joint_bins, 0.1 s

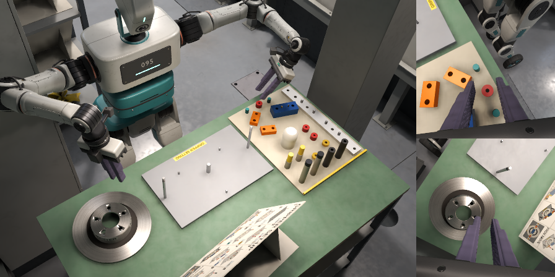R joints 140 50 -122 87 -58 90 -89, 488 -297 287, 14 13 -98, 85 50 18, 19. L joints 129 93 -127 97 -63 98 -100, 318 425 93, -15 -47 -87, -95 31 0, 40. Torso joints 372. Base. Camera 1218 -507 1414, -49 37 -79, 56 83 3

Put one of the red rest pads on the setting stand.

120 134 126 126 128 125 127 39 124 128 126 127 128 122 127 79 128 128 128 128
